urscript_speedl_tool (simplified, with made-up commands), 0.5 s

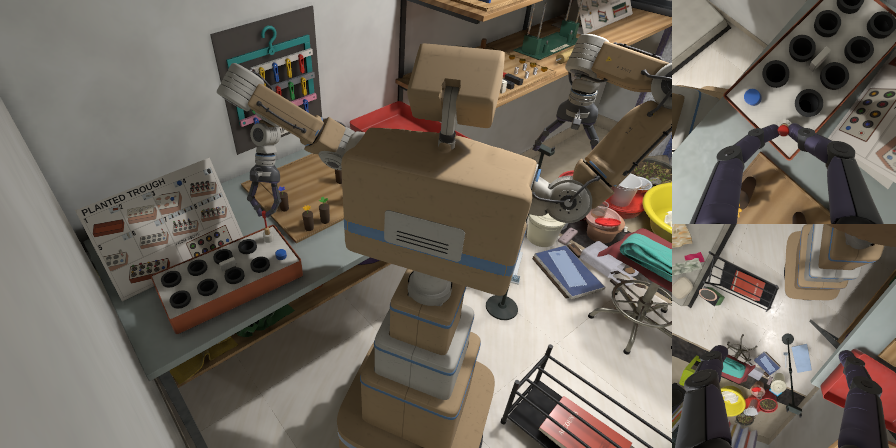R 568 748 1102, 0 100 0, -90 0 44, 126, tips 0 -74 146, 0 74 147. L -270 949 1145, -11 90 -43, -97 -1 23, 7, tips 0 12 146, 0 -12 146. Base. Camera 1127, -4 66 75, 100 5 0

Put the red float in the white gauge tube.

right: speedl(in_tool([0.000, 0.001, 0.000, 0.00, 0.00, 0.00]), a=5)
right: rq_move(0)
right: set_thumb([0.000, 0.000, 0.000])
right: set_index([0.000, 0.000, 0.000])
left: speedl(in_tool([-0.043, 0.000, 0.086, 0.00, 0.00, 0.00]), a=5)
left: rq_move(255)
left: set_thumb([0.000, 0.000, 0.000])
left: set_index([0.000, 0.000, 0.000])
set_base([0.000, 0.000, 0.000])
